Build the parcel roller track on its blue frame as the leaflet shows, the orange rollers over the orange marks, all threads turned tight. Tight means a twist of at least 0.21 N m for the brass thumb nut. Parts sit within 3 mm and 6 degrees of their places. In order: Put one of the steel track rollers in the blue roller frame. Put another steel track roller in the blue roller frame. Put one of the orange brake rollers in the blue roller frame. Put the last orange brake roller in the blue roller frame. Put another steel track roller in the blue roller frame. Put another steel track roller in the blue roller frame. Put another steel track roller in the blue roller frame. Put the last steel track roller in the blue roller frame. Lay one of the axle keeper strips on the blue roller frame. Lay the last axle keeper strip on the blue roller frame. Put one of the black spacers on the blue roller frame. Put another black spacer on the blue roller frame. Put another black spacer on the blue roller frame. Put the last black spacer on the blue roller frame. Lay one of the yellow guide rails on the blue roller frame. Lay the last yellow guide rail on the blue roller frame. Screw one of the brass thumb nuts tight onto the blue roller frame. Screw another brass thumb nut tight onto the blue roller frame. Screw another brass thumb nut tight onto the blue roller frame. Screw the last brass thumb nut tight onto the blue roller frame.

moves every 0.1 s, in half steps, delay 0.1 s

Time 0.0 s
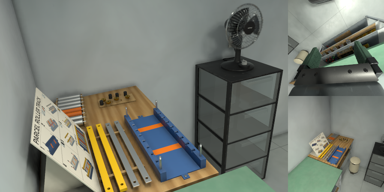C525 R725590276499600500495500400094e802569296

hold
B501500498
B505500493
B509500486
B514500478
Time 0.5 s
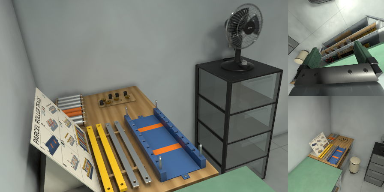C525 R723590278499600500494500400094e801569296

B519499471
R499500501 B524499464
B527499459
B531499454
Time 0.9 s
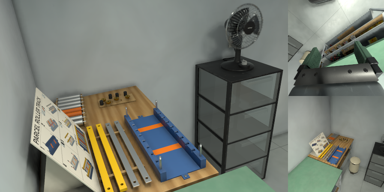C525 R713590289499600500484500401094e793569300

R499500501 B535498447
B539498442
R500500503 B542498438
B545497434
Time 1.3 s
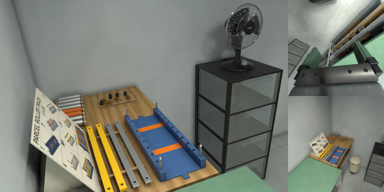C525 R697590312499600500468500405094e779569309

B548497428
B551496425
B552496423
B553496421
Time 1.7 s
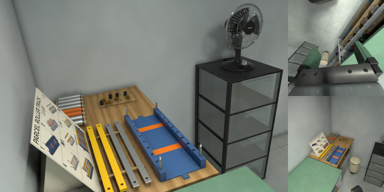C525 R682590346499600500448500415094e761569324

B555496420
B556495418
B556495417
R501500501 B556495418
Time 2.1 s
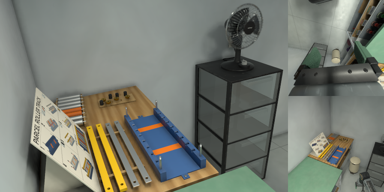C525 R675590387499600500428500430094e746569346

B556495420
B555495420
B553496422
B551496425
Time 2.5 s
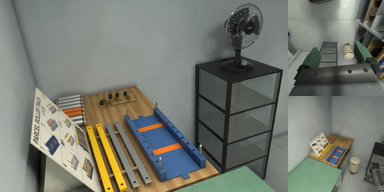C525 R678590429499600500413500451094e736569371

B550496427
B548496429
B545496434
B542497439
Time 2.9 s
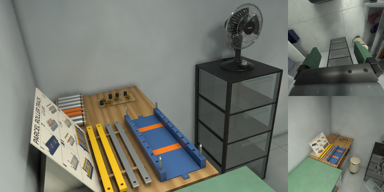C525 R689590465499600500404500471094e733569396

R500500500 B539497444
B536497449
R500500500 B532498455
B527498463
